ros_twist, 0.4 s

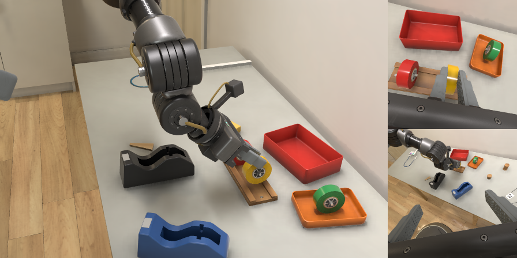R 401 -199 1240, 43 66 -62, 83 -55 0, 110. L 702 175 879, 71 24 -66, 32 -95 0, 18. Camera 606 -521 1390, -3 84 -54, 100 4 1

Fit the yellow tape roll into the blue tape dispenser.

right_twist: {linear: {x: 0.000, y: 0.000, z: 0.000}, angular: {x: 0.00, y: 0.00, z: 0.00}}
right_gripper: {position: 0.110}
left_twist: {linear: {x: -0.045, y: -0.079, z: 0.135}, angular: {x: -0.01, y: 0.03, z: -0.40}}
left_gripper: {position: 0.000}
